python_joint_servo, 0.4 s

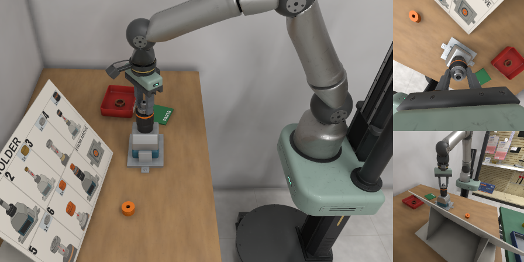R joints -5 26 -8 91 4 64 138, 578 -13 186, 0 0 -100, 61 -79 0, 38. Torso joints 460. Camera 528 818 868, -9 -73 -68, -100 6 7
arm.servo_j([-0.081, 0.453, -0.143, 1.582, 0.073, 1.112, 2.408])
arm.gripper.move(0.038)
torso.move(0.460)

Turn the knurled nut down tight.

arm.servo_j([-0.138, 0.462, -0.224, 1.576, 0.117, 1.124, 2.765])
arm.gripper.move(0.000)
